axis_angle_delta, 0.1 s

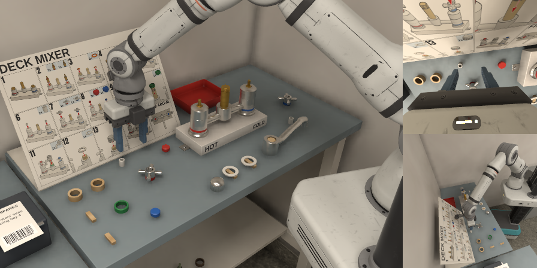R 469 476 64, 1 0 -100, 35 -94 0, 55. Camera -453 610 725, 78 -27 -57, -29 -95 4

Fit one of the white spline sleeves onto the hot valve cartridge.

position: -0.6 2.6 -1.9; rotation: 0.02 0.37 0.93 2.7
